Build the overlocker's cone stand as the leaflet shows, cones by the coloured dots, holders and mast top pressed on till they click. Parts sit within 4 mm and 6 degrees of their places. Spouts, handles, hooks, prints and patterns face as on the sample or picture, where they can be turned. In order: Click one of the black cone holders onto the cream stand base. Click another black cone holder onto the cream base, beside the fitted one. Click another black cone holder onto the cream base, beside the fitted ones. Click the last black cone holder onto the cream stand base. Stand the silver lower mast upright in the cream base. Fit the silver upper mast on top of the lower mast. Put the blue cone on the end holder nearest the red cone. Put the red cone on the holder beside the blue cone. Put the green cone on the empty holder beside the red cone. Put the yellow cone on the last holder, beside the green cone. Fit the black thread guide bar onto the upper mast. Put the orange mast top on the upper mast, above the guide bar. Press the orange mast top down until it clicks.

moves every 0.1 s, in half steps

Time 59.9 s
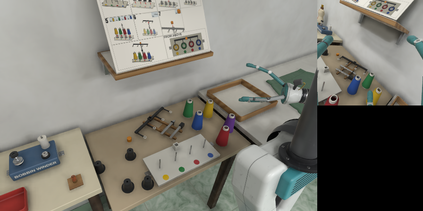C538 R591618430406508534535511593175t500404700i583548700m417548700e681675346

R499498498t500502500i498499500m502499500
Rt500510501i491495501m509495501
Rt500516502i475486506m525486506
R498496496t500517502i468482507m532482507
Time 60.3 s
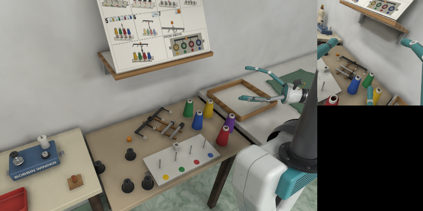C538 R591618430406508534535512593155t500414701i572541702m428541702e681675346

Rt500517501i468482504m532482504
Rt500515499i468482500m532482500
Rt500514498i469482497m531482497
Rt500512498i472484495m528484495
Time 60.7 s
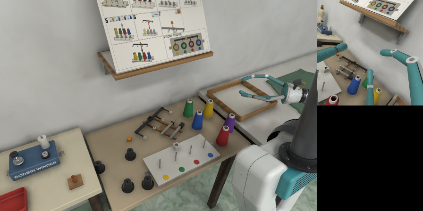C538 R591618430406508534535512593065t500438700i523514704m477514704e681675346

Rt500508499i481489494m519489494
hold
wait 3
R498496496
R497496495
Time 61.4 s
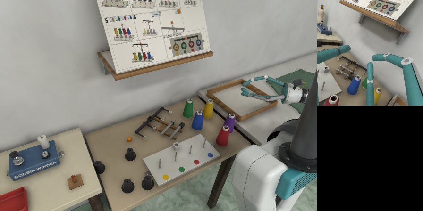C538 R591618430406508534535512593040t500444700i510506699m490506699e681675346

hold
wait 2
R500496496
R500486496e485508510
R500472496e474506520
